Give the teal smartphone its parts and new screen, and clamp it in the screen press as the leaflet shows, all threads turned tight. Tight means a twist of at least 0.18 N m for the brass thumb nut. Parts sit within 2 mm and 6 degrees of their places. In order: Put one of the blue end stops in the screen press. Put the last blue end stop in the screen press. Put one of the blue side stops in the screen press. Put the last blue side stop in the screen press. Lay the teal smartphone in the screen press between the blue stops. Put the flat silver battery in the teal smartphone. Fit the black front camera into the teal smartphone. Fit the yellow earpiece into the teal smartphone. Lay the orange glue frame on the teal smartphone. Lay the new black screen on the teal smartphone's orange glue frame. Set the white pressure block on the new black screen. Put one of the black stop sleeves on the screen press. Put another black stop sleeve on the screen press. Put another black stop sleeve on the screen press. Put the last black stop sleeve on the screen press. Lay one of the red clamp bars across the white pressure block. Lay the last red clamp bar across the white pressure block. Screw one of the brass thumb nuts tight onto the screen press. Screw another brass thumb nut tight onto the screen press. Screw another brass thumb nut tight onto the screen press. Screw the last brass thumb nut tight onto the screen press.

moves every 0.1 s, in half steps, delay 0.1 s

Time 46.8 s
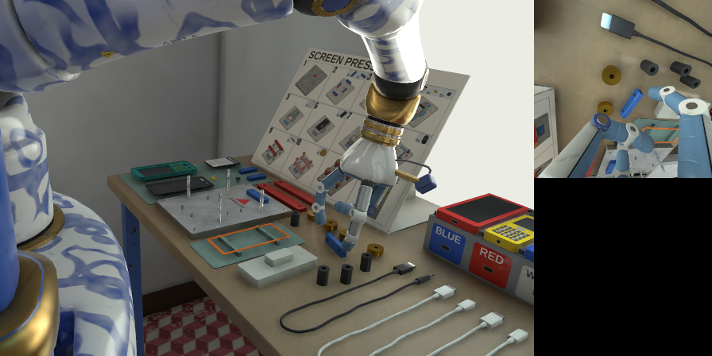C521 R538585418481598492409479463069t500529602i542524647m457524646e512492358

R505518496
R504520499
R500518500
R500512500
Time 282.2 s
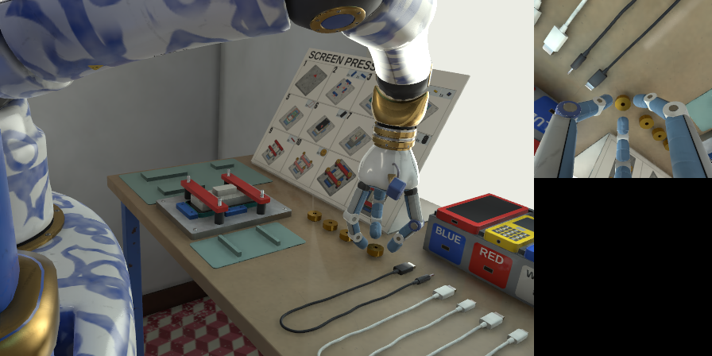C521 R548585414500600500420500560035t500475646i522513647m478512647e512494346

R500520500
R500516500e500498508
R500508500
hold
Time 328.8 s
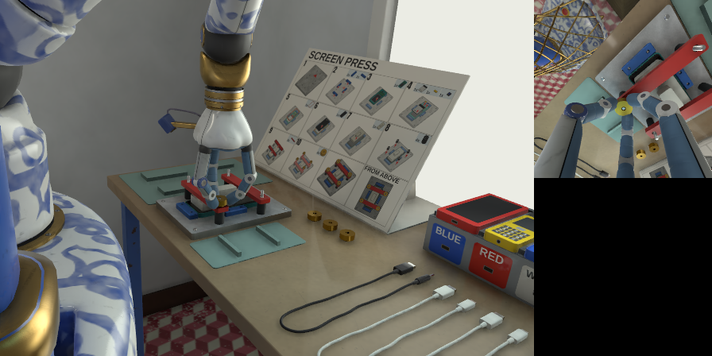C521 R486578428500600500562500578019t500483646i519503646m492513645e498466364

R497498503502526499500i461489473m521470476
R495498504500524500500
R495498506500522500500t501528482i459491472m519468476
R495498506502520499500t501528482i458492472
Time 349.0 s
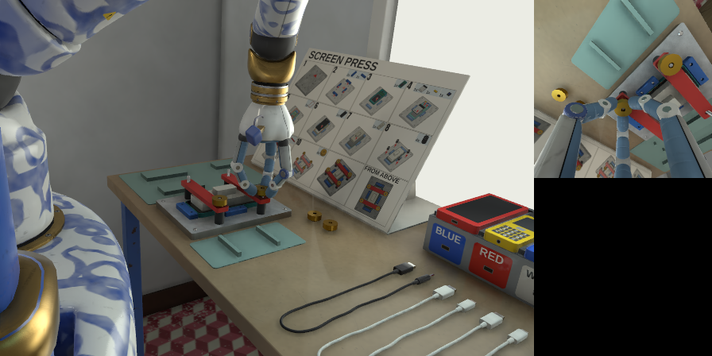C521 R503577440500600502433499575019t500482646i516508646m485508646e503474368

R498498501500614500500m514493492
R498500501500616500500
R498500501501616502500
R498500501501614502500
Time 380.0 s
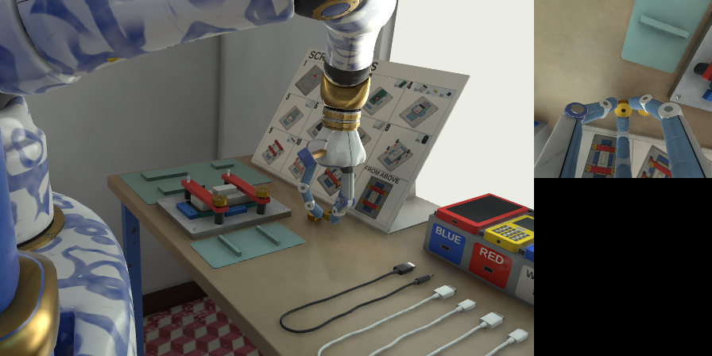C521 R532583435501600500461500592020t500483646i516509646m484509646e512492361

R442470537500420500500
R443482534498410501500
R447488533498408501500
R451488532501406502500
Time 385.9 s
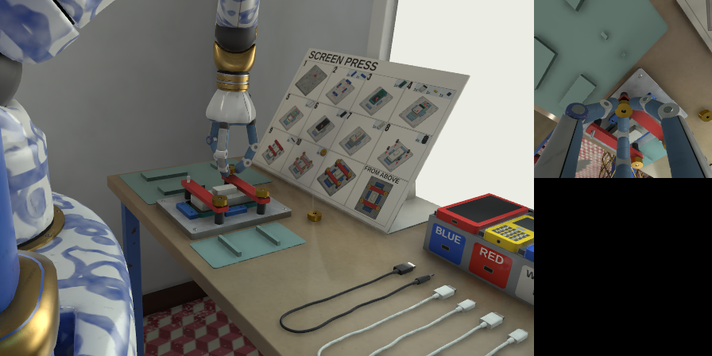C521 R486578464499600501568501427019t500485646i516510646m484510646e489469396

R498500501500524500500
hold
hold
Rt500508496i488495495m512491493
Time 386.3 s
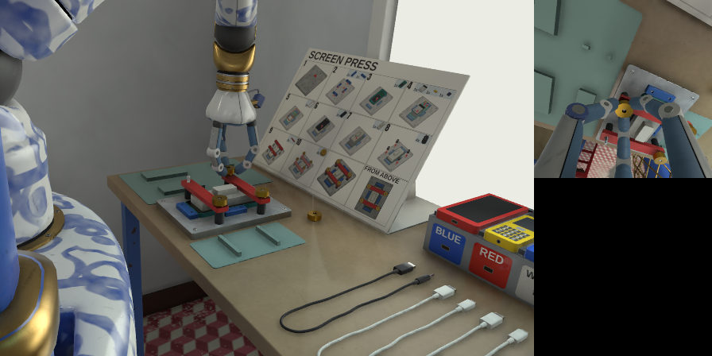C521 R486578464499600501548501412019t500485646i516509645m484510646e487468397

R498500501500494500500t500503499i496498499m504497498
R498500501500490500500t500499500i501500500m499500500
R498500501500484500500t500499500i501500500m499501500
R500500500500464500500t500498500i501500500m499501500
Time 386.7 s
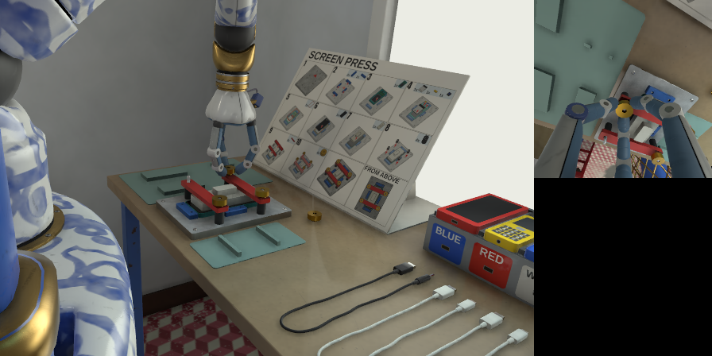C521 R486577464499600501552501415022t500483646i518511646m483511646e487468397

R502500499500440500500t500498500i501501500m498501500
R502500499500414500500t500497500i502501500m498501500
R501500498500396500500i501500500
R501498498500386500500i499499500
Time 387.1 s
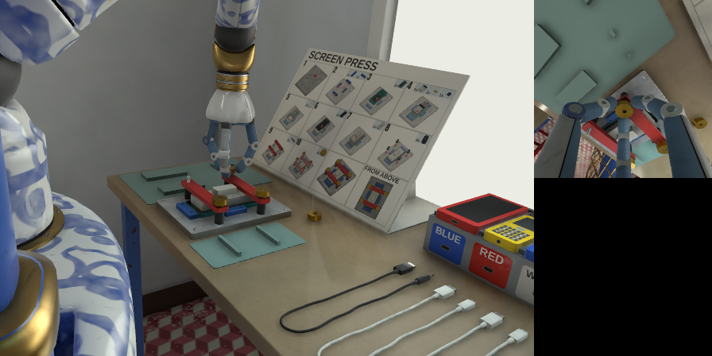C521 R486578464499600500587501451027t500481646i519511646m481512646e490470395

R502500499500384500500t500498500i499500500
R500500500500384500500t500497500i501500500m500499500
R500500500500384500500i501501500m499499500
R500498500500384500500
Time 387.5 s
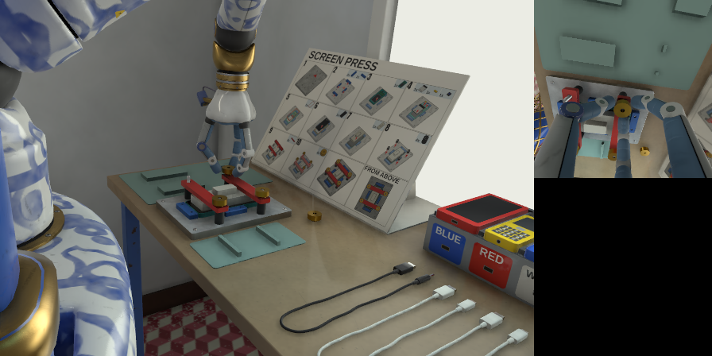C521 R486577464500600499594500534029t500478646i519511646m481512646e496476393

R500500500500382500500
R500500500500384500500i501500500
R500500500500384500500
R499500498500384500500
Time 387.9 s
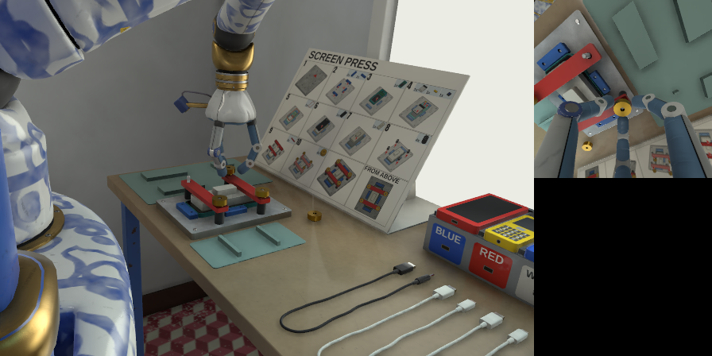C521 R486577464501600500535500594030t500477646i520512646m480512646e500482391

R499500498500384500500
R500498500499384498500
R500500500499384498500
R500500500500384500500
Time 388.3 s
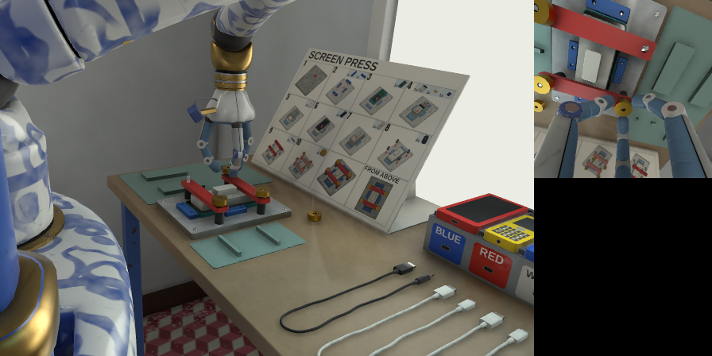C521 R486577464502600500451501587031t500477646i520511646m480512646e504487389

R500500500498384501500
R500500500500382500500e502504499
R500500500500382500500
R500498500500384500500e498494501
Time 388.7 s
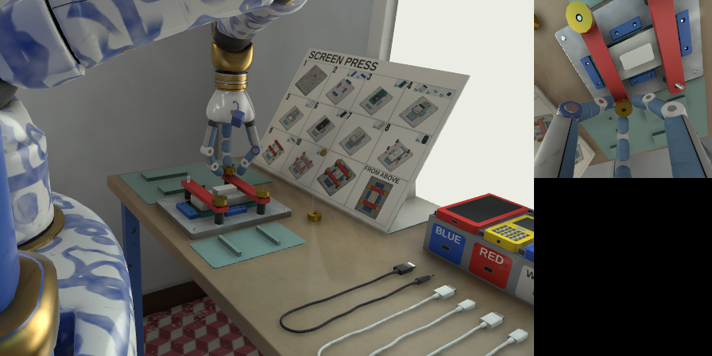C521 R486577464501600501402501518031t500477646i520511646m480512646e505490388

R500500500500384500500
R498500501500382500500e503504497
R498500501500384500500e498494501
R500498500500384500500
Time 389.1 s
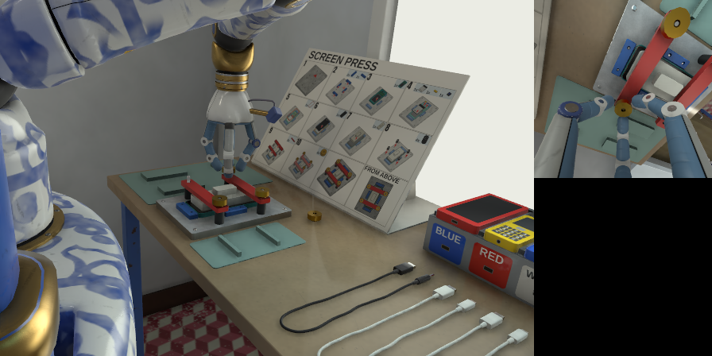C521 R486577464500600501422501437031t500477646i520511646m480512646e506491387

R500498500500388500500
R500500500500416500500
R500500500500448500500
R500500500500476500500
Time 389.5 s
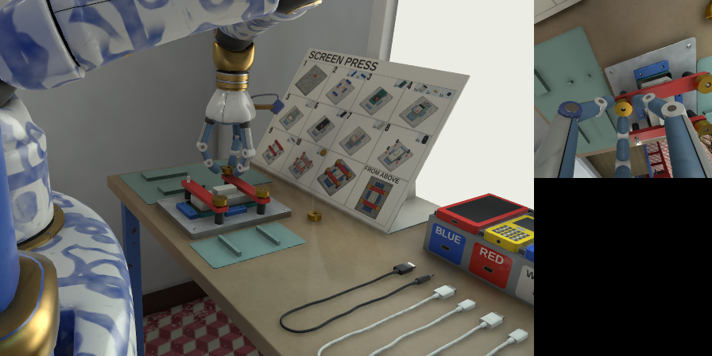C521 R486577464500600501481501402031t500477646i520511646m480512646e507492387

hold
R500500500500500500500
hold
Rt500502500i498499500m502499500
R500500500500502500500t500504500i496498500m504498500
R500500500500504500500
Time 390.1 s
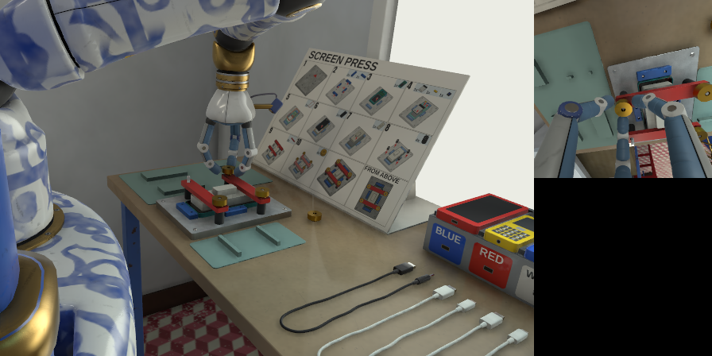C521 R486577464500600501488501401030t500477646i520511646m480511646e507493387

R500498500500508500500t500504500i496498500m504498500
R500498500500516500500t500504500i496498500m504498500
R500500500500536500500t500501500i499499499m501499499
R500500500500558500500t500504498i492496496m507495496
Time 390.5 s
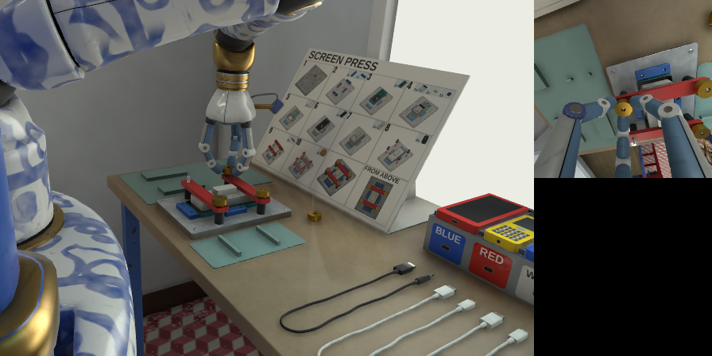C521 R486577464500600501481501402022t500481647i517509647m484510647e507493387

R500500500500584500500t500509495i486494492m513491492
R500500500500604500500t500512494i483492491m516489491
R498498501500612500500t500511495i484493492
R498498501500614500500
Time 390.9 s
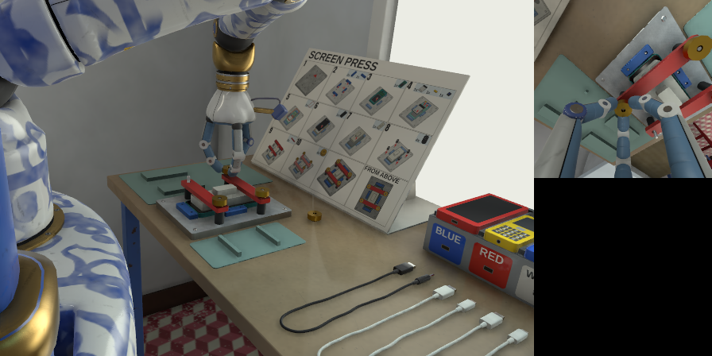C521 R486578464500600501430501429020t500483645i516508646m485510646e505489388

R498498501499614498500
R500498500499614498500i483495492m514490492
R500498500500614500500
R498498501500614500500
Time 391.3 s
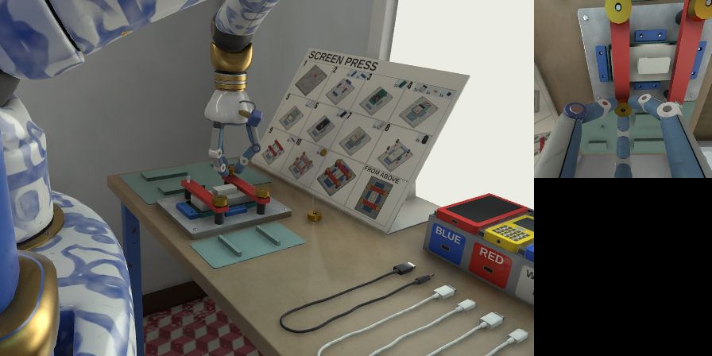C521 R486578464502600501400502505019t500483646i516507646m485509646e502483390

R499498502500614500500
R499498502500614500500
R501498502502616499500
R501498502500614500500
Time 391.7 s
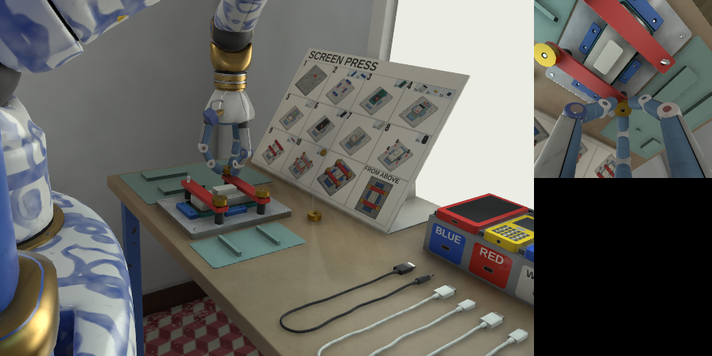C521 R486578464502600500438501579019t500483646i516508646m485509646e497477392

R500498500500614500500
R501498502500614500500
R500498500500614500500
R500498500500614500500e487490506
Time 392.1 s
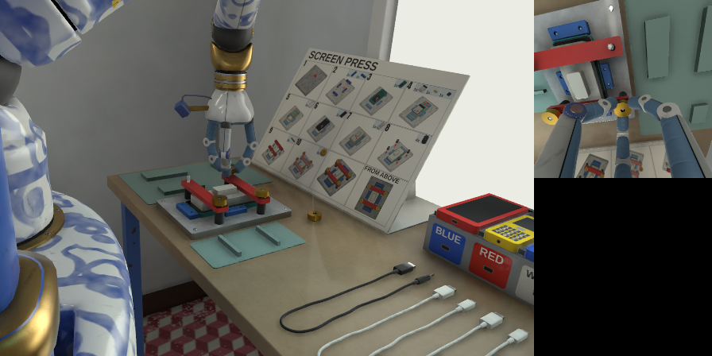C521 R486578464501600499518501598019t500483646i515508646m484509646e493472395

R500498500500614500500i484496492m515490491e501500498
R500498500502614499500e501500498
R500498500500616500500e498498499
R500498500500614500500e501500498
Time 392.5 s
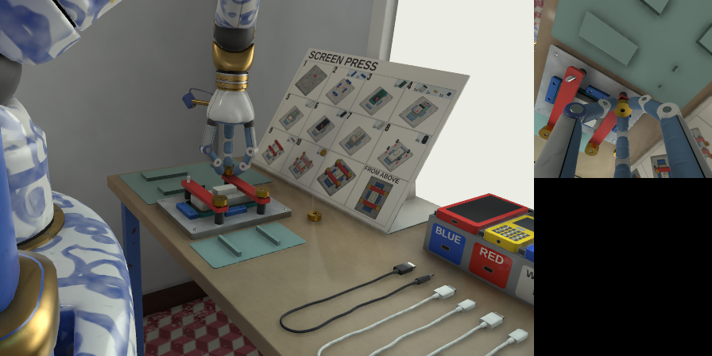C521 R486578464500600499586500551019t500483646i515508646m484509646e491471395

R500498500500614500500e503500497
R500500500500614500500e501498498
R500500500500616500500e501500496
R498498499500610500500
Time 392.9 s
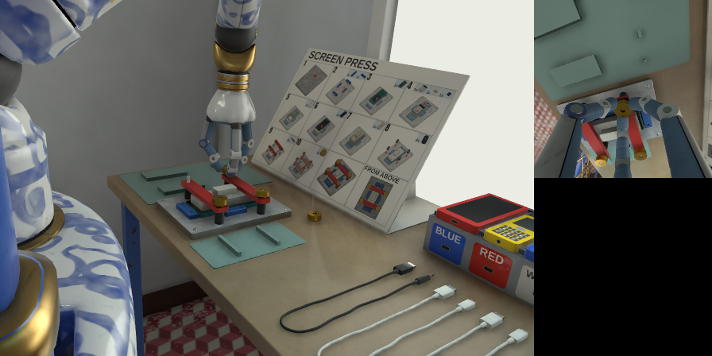C521 R487578464499600500595501469019t500483646i515509646m484509646e491471395

R498498499500582500500
R498500501500550500500
R498498501500524500500
hold
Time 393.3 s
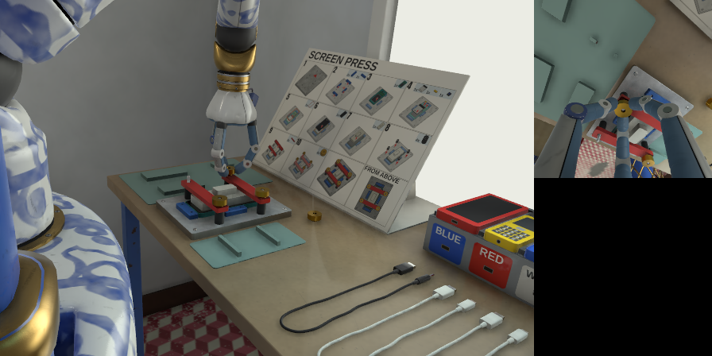C521 R487578464499600501560501420019t500483646i515509646m484509646e489469396

hold
Rt500508497i489495495m512493494
R498500499500494500500t500503499i496498498m504497498
R498500499500490500500t500499500i501500500m499500500
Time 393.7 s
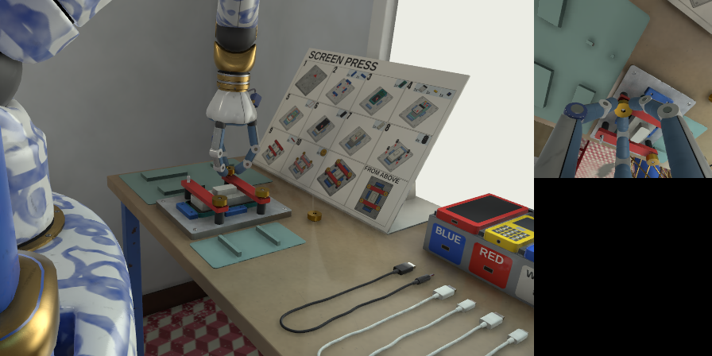C521 R487578464499600501557501418019t500483646i515509646m484509646e489469396

R498500499500484500500t500499500i501501500m499500500
R498500499500464500500t500498500i501501500m498501500
R500500500500440500500t500498500i501501500m498501500
R502498499500416500500t500498499i501500499
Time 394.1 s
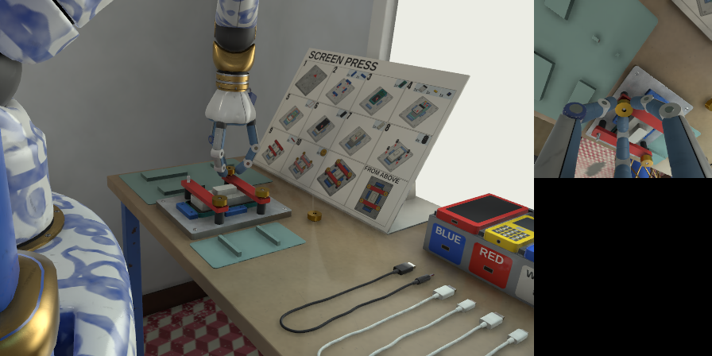C521 R486578464499600500568501427024t500481646i517511646m482510646e490470395

R502498499500396500500t500498500
R502500499500388500500t500498500i501500500m499501500
R500500500500386500500i502500501
R500500500500386500500t500498501
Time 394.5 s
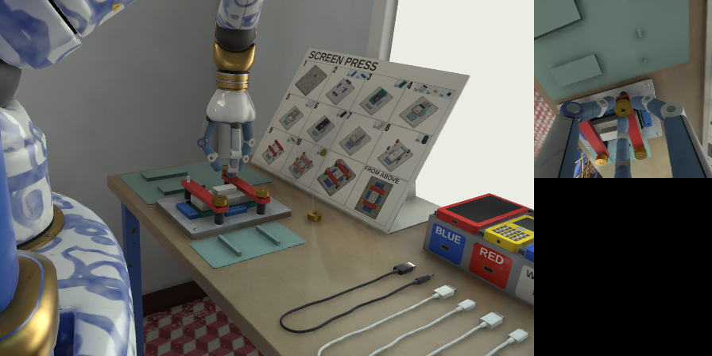C521 R486577464499600500599500490027t500479646i518511646m481511647e495475393

R500500500500386500500
R500500500500386500500
R500500500500388500500i501501500
R499498498500388500500
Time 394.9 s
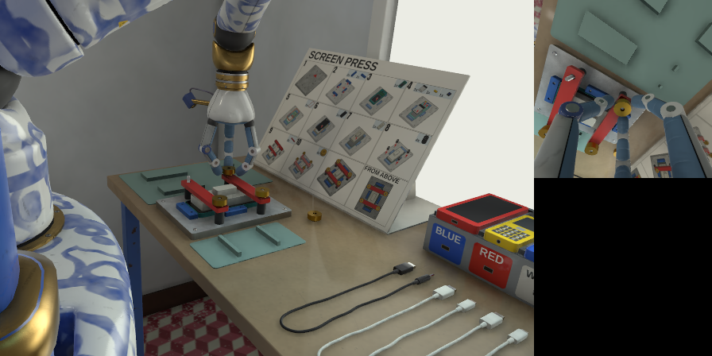C521 R486578464500600499573500568030t500477647i520511647m480512647e499480391

R499500498500386500500
R500500500500386500500
R500500500498386501500
R500500500500386500500
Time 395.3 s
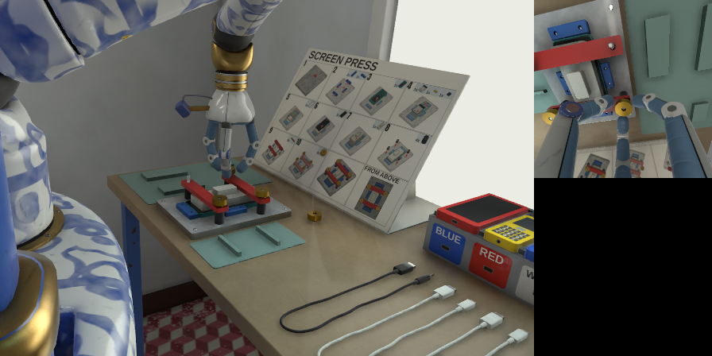C521 R486577464501600500498500600031t500477647i520512647m480512647e503485389

R500500500500386500500
R500500500499386498500
R499500502500386500500e502504499
R500500500500386500500
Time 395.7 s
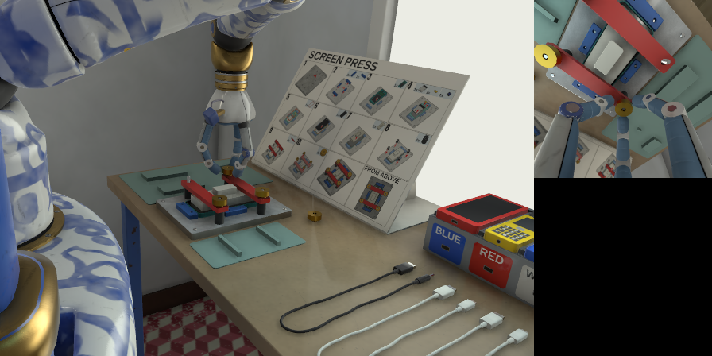C521 R486577464502600501423501564031t500477647i520512647m480512647e505490388

R500500500500386500500e500498500
R500500500500386500500e500498500
R498500501500386500500
R498500501500386500500e498496501
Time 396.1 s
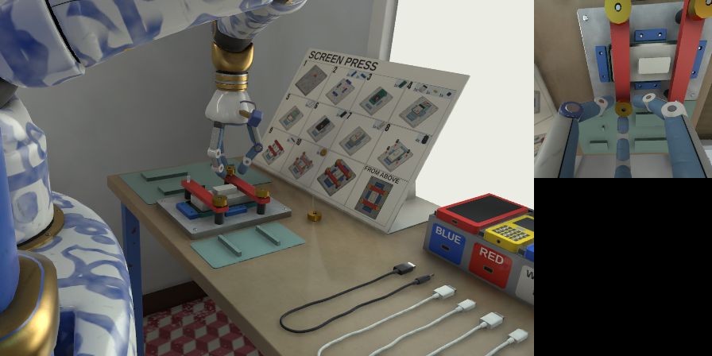C521 R486578464501600501401501485031t500477647i520512647m480512647e506490388

R500500500500386500500
R500498500500386500500e503506497
R500500500500392500500e498496501
R500500500500418500500
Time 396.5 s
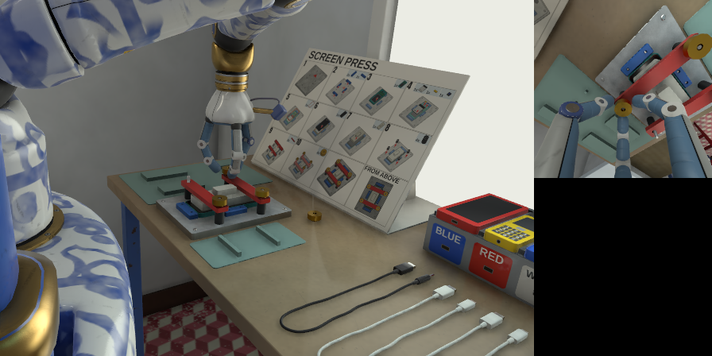C521 R486578464500600501446501416031t500477647i520512647m480512647e506491388

R500498500500448500500
R502500499501476502500
R500500500
R498500501500500500500
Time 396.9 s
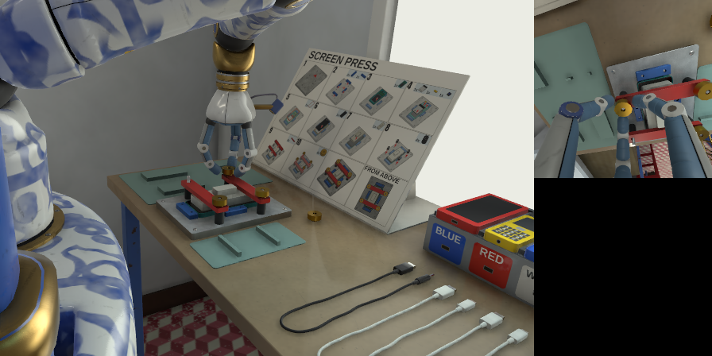C521 R486578464499600501486501401031t500477647i520512647m480512647e506491387

hold
Rt500503500i498499500m502499500
Rt500506500i496497500m504497500
R500498500500504500500
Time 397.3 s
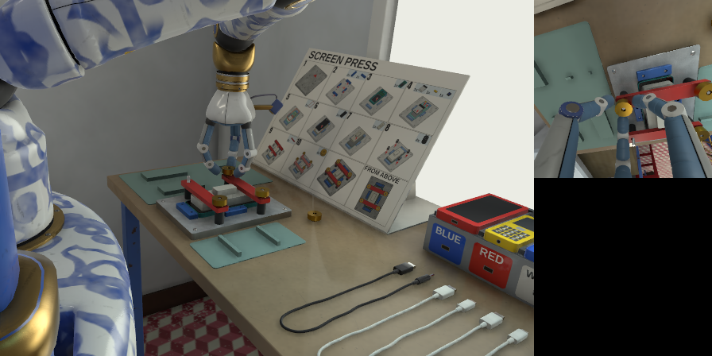C521 R486578464499600501486501401030t500478647i520512647m480511647e506491388

R500498500500510500500t500506500i496497500m504497500
R500500500500516500500t500501500i499500500m505498500
R500500500500534500500t500504498i496498498m503498498
R500500500500558500500t500509496i489495495m509495495
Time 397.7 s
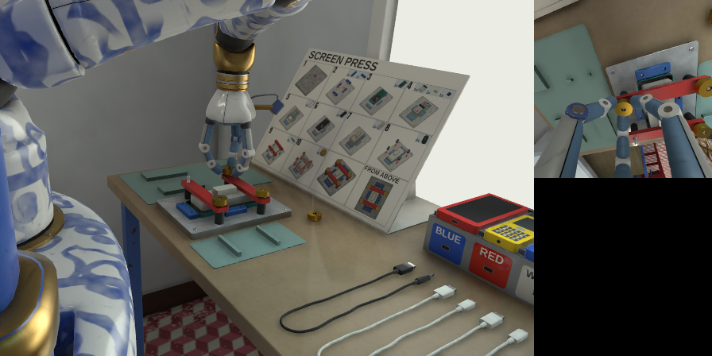C521 R486578464499600501480501402022t500482648i518510647m484509647e506491388

R500500500500584500500t500513494i484492492m514491492
R500500500499602498500t500511495i486494493m512492493
R500498500499612498500t500511494i485493492m513491492
R498498499500614500500t500512494i484493491m515490491
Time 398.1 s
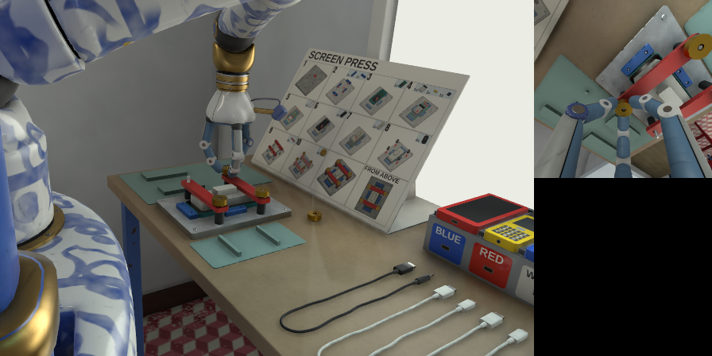C521 R486578464500600501429501429020t500483647i517508646m485509646e504487389

R498498499500614500500t500513494i483492491m515489491
R498498501500614500500i483493491
R498498501500612500500m515490491
R498498501500612500500
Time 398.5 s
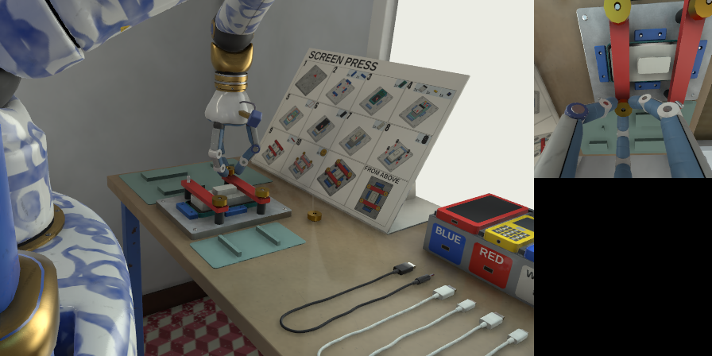C521 R486578464501600501400501506019t500483647i517508646m485509646e500481390

R498498501500614500500e473468515
R498498501500614500500
R498498501500614500500
R498498501500614500500i483494492
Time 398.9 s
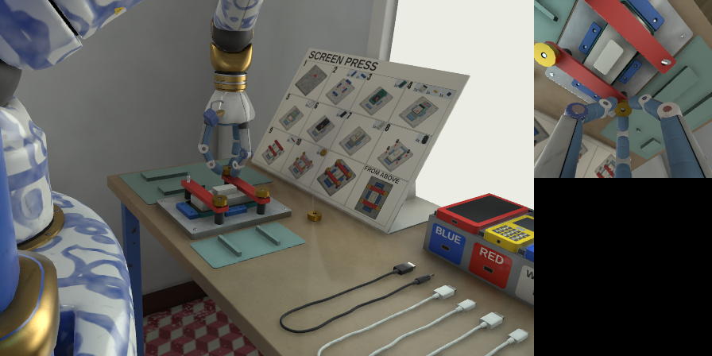C521 R486578464502600500438501578019t500483647i516508646m485508646e495475393

R499498502500612500500
R499498502500612500500e489492505
R501498502502614499500e503502497
R500498500502614499500e501500498
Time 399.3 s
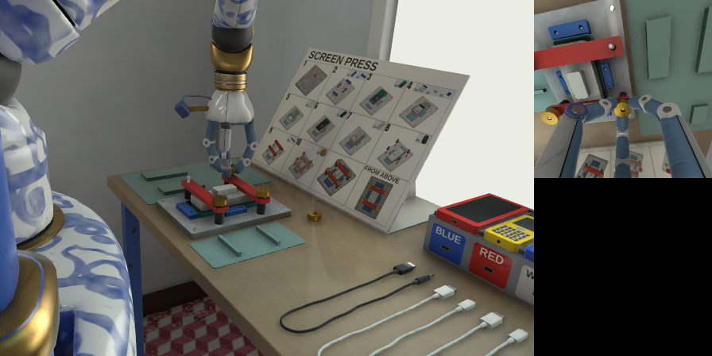C521 R486578464501600499517501599019t500483647i515508646m484508646e491471396

R500498500500614500500e500498500
R501498502500614500500e504502499
R501498502500612500500e505504496
R500498500500614500500e499498498
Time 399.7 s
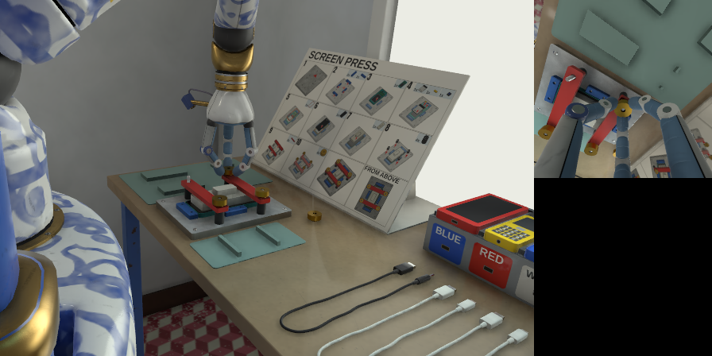C521 R486578464500600499585500552019t500483647i515509646m484508646e491471396

R500498500500614500500e499498496
R500500500502614499500e499498496
R500498500502612499500e499496496
R500500500500608500500
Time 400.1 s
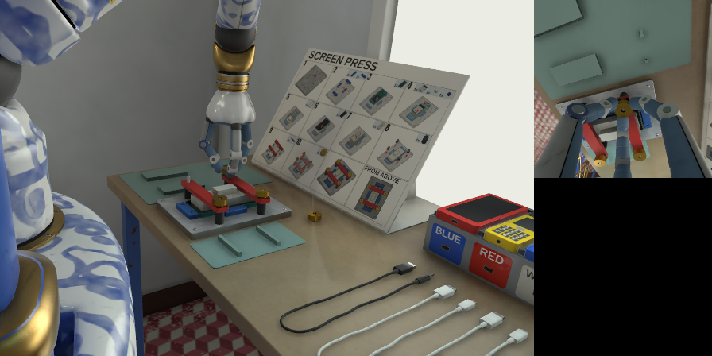C521 R486578464499600500596501471019t500483647i515509646m484509646e491471395

R498500501500582500500
R498498501500552500500
R498498501500524500500t500510495i487494494m514491493
R498500501500508500500t500512494i485493492m515490491
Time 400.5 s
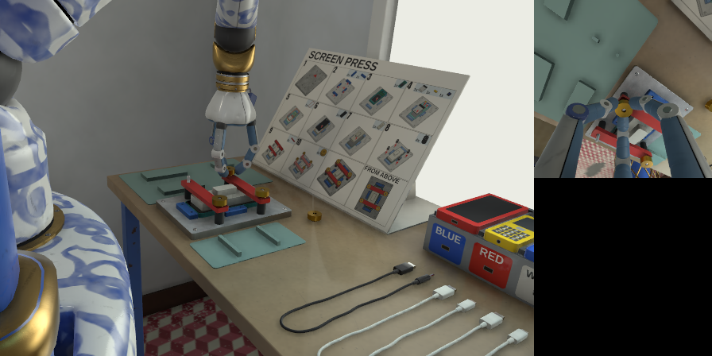C521 R486578464499600501562501421019t500484647i516509646m484509646e489469396

Rt500508496i489495495m512492494
Rt500509496i488495494m513491493
Rt500507497i490496496m510493495
R500498500500498500500t500503499i496498499m504497499
R500498500500494500500t500499500i501500500m499500500
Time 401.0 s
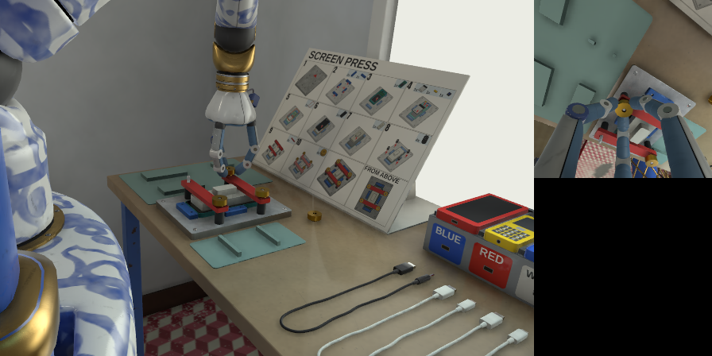C521 R486578464499600501559501419020t500484646i516510647m484509646e489469396

R500500500500490500500t500499500m499501500
R500500500500484500500t500498499i501501499m499501499
R499500498500466500500t500498499i502501499m498501499
R501500498500444500500t500496500i503502500m497502500
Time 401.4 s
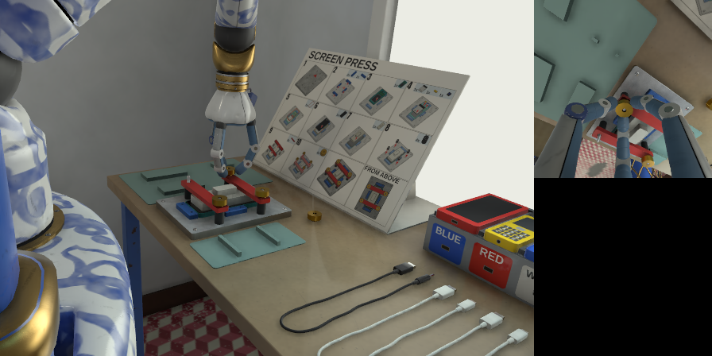C521 R486578464499600501565501424024t500482647i518511647m482510647e489469396

R502500499500418500500
R502500499500398500500t500497500i501500500m499501500
R502500499500390500500t500498500
R500498500500388500500
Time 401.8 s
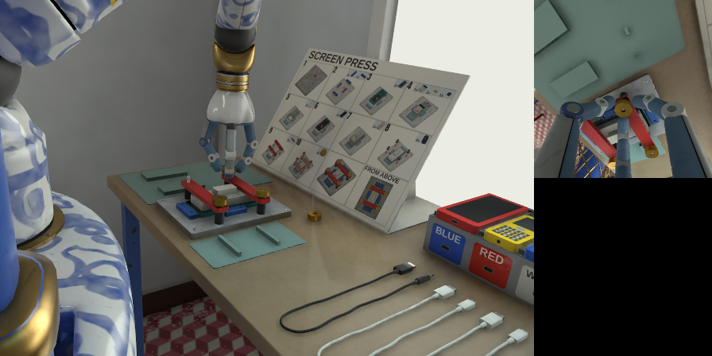C521 R486578464499600500596501471030t500478646i520512647m480512647e493473394

R500498500500388500500
R500500500500388500500
R499500498500386500500
R500500500500386500500
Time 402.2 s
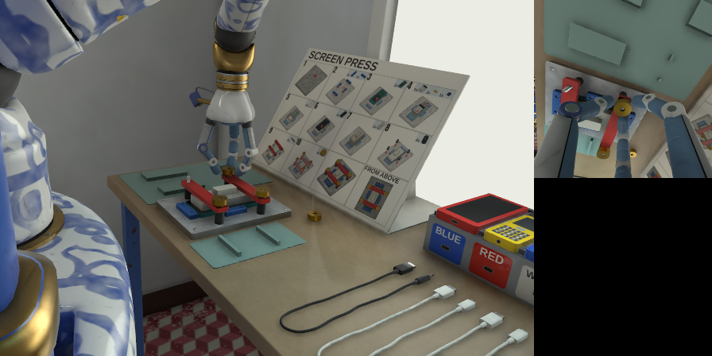C521 R486578464500600500586500551031t500477646i520512646m480512646e498479392

R500500500500388500500
R500500500500388500500
R500500500499388498500
R500500500499388498500
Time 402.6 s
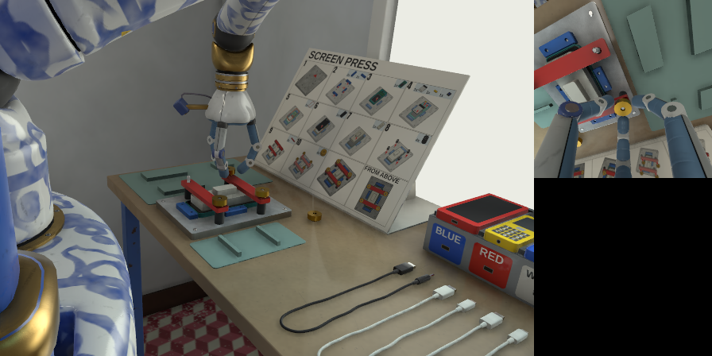C521 R486578464501600500519500598031t500477646i520512646m480512646e502484390

R500500500498388501500
R500500500498388501500
R500500500500388500500
R499500498500388500500e506510494
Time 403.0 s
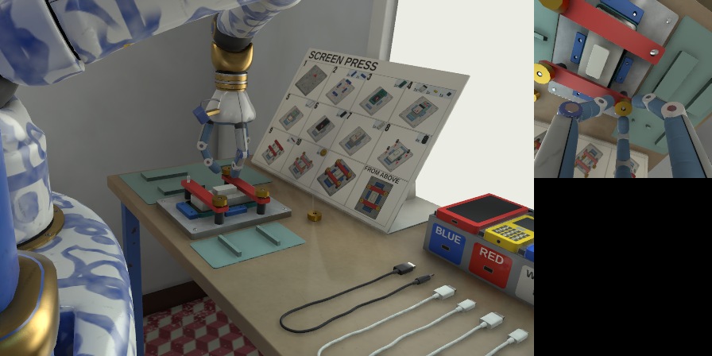C521 R486578464501600500440501580031t500477646i520512646m480512646e505489389

R500500500500388500500e501502498
R498500501500388500500
R498500501500388500500e499496498
R500500500500388500500
